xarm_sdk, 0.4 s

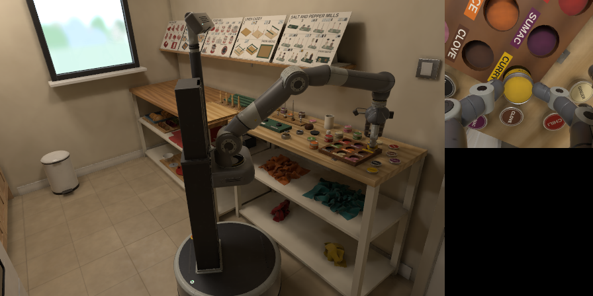R 742 2 63, 1 4 -100, 48 88 4, 35, tips 0 -31 175, 30 95 176, 0 27 177, -30 95 176. Base. Camera 3 -1243 675, 2 91 -42, 100 -5 -8
arm.set_servo_cartesian([742.3, 1.8, 62.8, 177.9, -0.8, 151.2])
arm.set_gripper_position(195)
arm.move_thumb(0.0, -30.9, 175.4)
arm.move_index(30.3, 95.1, 176.3)
arm.move_middle(0.0, 27.2, 177.3)
arm.move_ring(-30.3, 95.1, 176.3)
base.move(0.0, 0.0, 0.0)

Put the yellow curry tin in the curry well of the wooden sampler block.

arm.set_servo_cartesian([741.0, 2.4, 57.2, 177.9, -0.7, 151.2])
arm.set_gripper_position(110)
arm.move_thumb(0.0, -20.9, 172.4)
arm.move_index(30.3, 94.7, 176.5)
arm.move_middle(0.0, 12.2, 172.3)
arm.move_ring(-30.3, 94.7, 176.5)
